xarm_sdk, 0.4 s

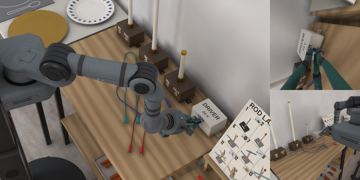R 678 -224 56, 78 17 -61, -12 -91 -40, 15. Base. Camera 47 -1121 1523, 24 60 -76, 93 -36 1
arm.set_servo_cartesian([678.5, -224.1, 55.5, -146.9, -43.4, -31.5])
arm.set_gripper_position(100)
base.move(0.0, 0.0, 0.0)

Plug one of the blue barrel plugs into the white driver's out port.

arm.set_servo_cartesian([692.5, -220.9, 57.9, -146.1, -45.0, -31.5])
arm.set_gripper_position(0)
base.move(0.1, -0.2, 0.0)
